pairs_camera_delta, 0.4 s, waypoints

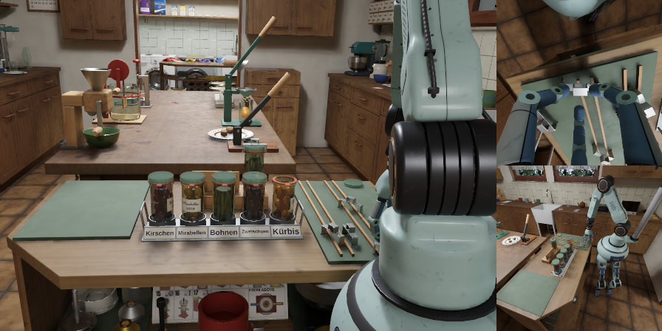R 313 152 911, -3 95 31, -77 -22 60, 35, tips 0 -25 146, 22 13 147, -22 13 146. Base. Camera 465, 3 -95 -30

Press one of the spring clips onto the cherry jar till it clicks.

position x=-1 y=+2 z=+0 rotation rx=+0.2 ry=+0.0 rz=+0.0 grip=-7 thumb thumb_x=+0 thumb_y=+5 thumb_z=+0 index index_x=-4 index_y=-3 index_z=+0 middle middle_x=+4 middle_y=-2 middle_z=+0
